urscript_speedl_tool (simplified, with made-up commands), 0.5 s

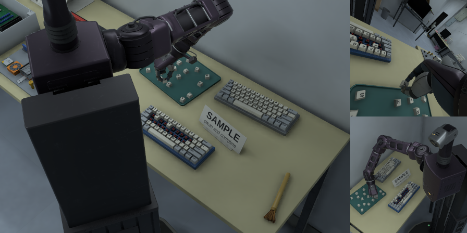R -68 1187 1186, -1 100 1, -97 0 -24, 4, tips 13 27 104, 13 50 105, 5 38 54, -9 35 48, -18 35 44. Base. Camera 1260, -2 76 65, 100 2 0

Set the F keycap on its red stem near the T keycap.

speedl(in_tool([0.138, 0.053, 0.000, 0.00, 0.01, -1.68]), a=5)
rq_move(255)
set_thumb([0.000, 0.000, 0.000])
set_index([0.000, 0.000, 0.000])
set_middle([0.000, 0.000, 0.000])
set_ring([0.000, 0.000, 0.000])
set_little([0.000, 0.000, 0.000])
set_base([0.000, 0.000, 0.000])
